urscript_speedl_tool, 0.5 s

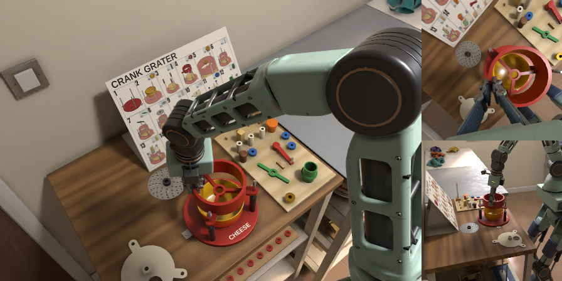R -79 741 469, -4 99 15, 100 2 9, 6. Base. Camera 889, -4 77 64, 100 5 0

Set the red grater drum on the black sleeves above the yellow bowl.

speedl(in_tool([-0.008, 0.003, 0.041, 0.00, 0.00, 0.00]), a=5)
rq_move(255)
set_base([0.000, 0.000, 0.000])
